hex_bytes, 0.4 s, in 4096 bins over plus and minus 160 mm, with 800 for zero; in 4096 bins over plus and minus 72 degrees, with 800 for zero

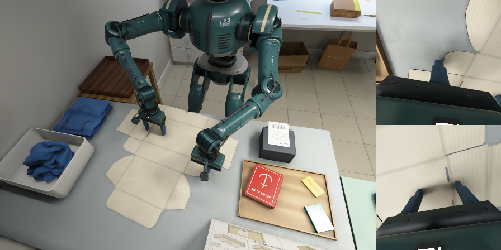R -216 718 531, -5 99 -11, -91 0 42, 80. L 16 705 318, -2 100 1, -91 -2 41, 0. Base. Camera 734, -7 79 61, 100 9 0

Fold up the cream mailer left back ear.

86380080C80080080045D800800800800800800FFF800800800
